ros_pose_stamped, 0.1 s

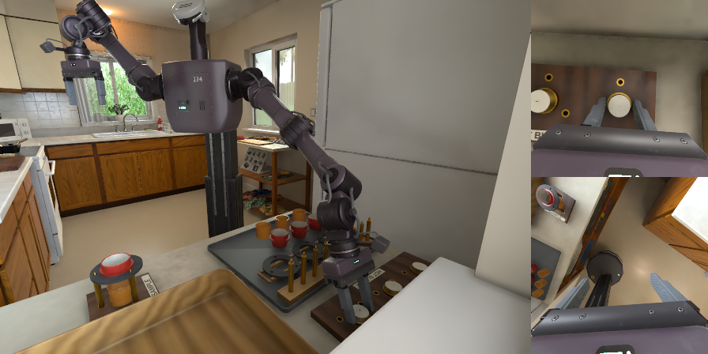R 375 -237 475, 0 0 -100, 0 -100 0, 110. L 565 621 34, 24 29 -93, 77 -64 0, 49. Base. Camera 1059 557 452, -93 -27 -26, -27 96 -1
right_pose: {position: {x: 0.3748, y: -0.2371, z: 0.4755}, orientation: {x: 1.000, y: 0.000, z: -0.001, w: 0.001}}
right_gripper: {position: 0.1100}
left_pose: {position: {x: 0.5652, y: 0.6208, z: 0.0336}, orientation: {x: -0.887, y: -0.419, z: -0.173, w: 0.082}}
left_gripper: {position: 0.0486}
base: {forward: 0.0000, left: 0.0000, turn_left: 0.000}

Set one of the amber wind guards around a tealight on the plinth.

right_pose: {position: {x: 0.3744, y: -0.2372, z: 0.4756}, orientation: {x: 1.000, y: 0.000, z: 0.000, w: 0.000}}
left_pose: {position: {x: 0.5648, y: 0.6209, z: 0.0384}, orientation: {x: -0.887, y: -0.419, z: -0.174, w: 0.082}}
